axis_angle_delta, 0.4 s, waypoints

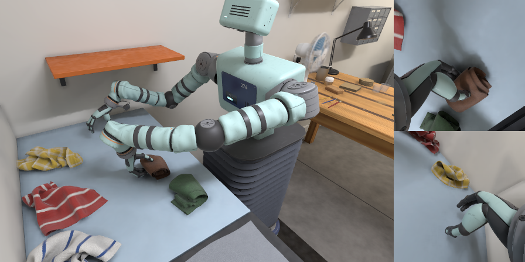R 564 -379 841, 14 0 -99, 99 0 14, 53, tips 12 7 104, 18 72 105, 3 72 105. L 484 -46 839, -85 0 -52, -52 0 85, 29, tips 13 -19 105, 18 -60 106, 4 -61 105. Base. Camera 727 594 1414, -49 -69 -53, -83 56 3

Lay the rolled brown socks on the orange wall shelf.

right position: 0.0 0.0 0.0; gripper: 5.3; thumb: 0.0 0.0 0.0; index: 0.0 0.0 0.0; middle: 0.0 0.0 0.0
left position: 2.4 -0.1 0.4; rotation: -0.15 -0.91 0.38 0.1; gripper: 3.1; thumb: 0.0 0.2 0.0; index: 0.0 -0.1 0.0; middle: 0.0 0.0 0.0
base: 0.0 0.0 0.0
